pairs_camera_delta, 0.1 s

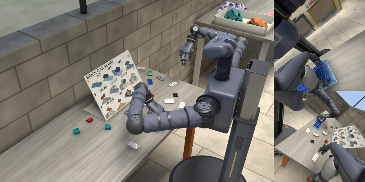R 349 -206 2068, 0 82 57, -60 46 -66, 77, tips 15 1 125, 24 93 125, 6 93 125, -10 40 66, -21 39 60. L 107 185 1727, 0 82 57, -86 -29 42, 57, tips 16 -11 124, 24 -84 125, 6 -84 125, -10 -43 56, -22 -42 51. Base. Camera 1177, 0 -82 -57

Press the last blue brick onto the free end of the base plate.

R: position x=+0 y=+0 z=+0 grip=+1 thumb thumb_x=+0 thumb_y=+0 thumb_z=+0 index index_x=+0 index_y=+0 index_z=+0 ring ring_x=+0 ring_y=+0 ring_z=-1 little little_x=+0 little_y=+0 little_z=+0 | L: position x=+0 y=+3 z=+4 rotation rx=+0.1 ry=+0.0 rz=+0.0 grip=-15 thumb thumb_x=+4 thumb_y=-41 thumb_z=-11 index index_x=-2 index_y=+23 index_z=-4 middle middle_x=+0 middle_y=+20 middle_z=-5 ring ring_x=+0 ring_y=+0 ring_z=+0 little little_x=+1 little_y=+0 little_z=+0 | base forward=+0 left=+0 turn_left=+0.0
